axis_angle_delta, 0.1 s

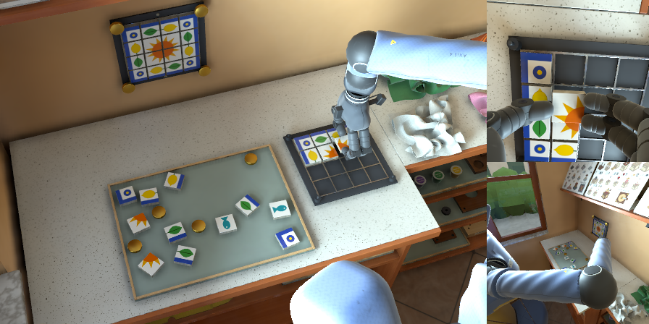R 765 -357 38, 0 0 -100, -100 0 0, 36, tips 0 -29 159, 15 29 160, -15 29 160. Base. Camera -117 233 1358, 55 -19 -81, -31 -95 1

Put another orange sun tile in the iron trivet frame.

position: 0.0 0.0 -0.4; rotation: 0.76 0.65 0.04 0.1; gripper: 2.1; thumb: 0.0 0.8 -0.3; index: 0.0 -0.6 -0.2; middle: 0.0 -0.6 -0.2
base: 0.0 0.0 0.0
